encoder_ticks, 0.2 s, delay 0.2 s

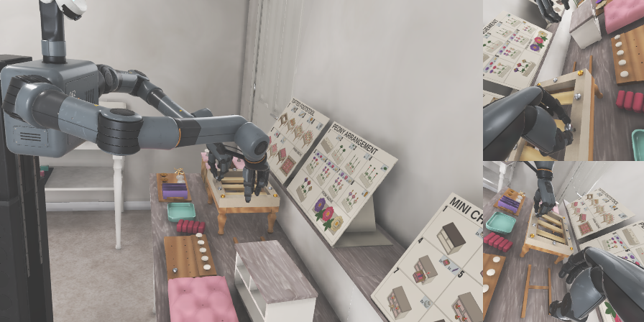R joints 76 42 -71 78 105 -54 -34, 649 -21 253, 0 0 -100, 23 97 0, 42, tips 17 17 124, 26 76 124, 6 76 125, -13 40 66. L joints 13 83 -35 123 56 -43 14, 512 304 176, 1 14 -99, -84 55 7, 2, tips 17 -33 123, 25 -59 124, 6 -45 64, -14 -43 56. Torso joints 744. Base. Camera 677 -1238 759, -5 95 -32, 99 8 8
2910,2530,1235,2937,3248,1435,1663,42,17,17,124,26,76,124,6,76,125,-13,40,66,2194,2989,1644,3445,2688,1554,2213,2,17,-33,123,25,-59,124,6,-45,64,-14,-43,56,744,0,0,2048

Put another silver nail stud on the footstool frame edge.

2910,2531,1235,2938,3247,1435,1664,42,17,17,124,26,76,124,6,75,125,-13,41,66,2189,2981,1639,3440,2675,1561,2213,0,19,-41,121,24,-50,121,6,-45,64,-13,-43,57,744,0,0,2048
